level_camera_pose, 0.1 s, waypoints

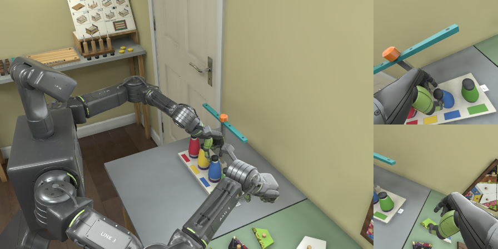R 184 783 792, -12 95 28, 91 0 41, 19, tips 15 23 124, 15 70 125, 6 44 74, -10 40 66, -22 39 59. L 82 851 1073, 9 99 -14, -80 -1 -60, 22, tips 15 -21 125, 15 -73 126, 6 -43 74, -10 -40 66, -21 -39 59. Base. Camera 978, -2 55 84, 100 3 0
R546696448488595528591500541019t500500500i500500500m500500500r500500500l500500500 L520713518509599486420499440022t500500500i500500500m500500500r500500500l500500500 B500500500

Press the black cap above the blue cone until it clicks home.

R546696448488595528591500541020t500499500r500500499 L520713518510598485420499441005t500488500i500513500m500499500
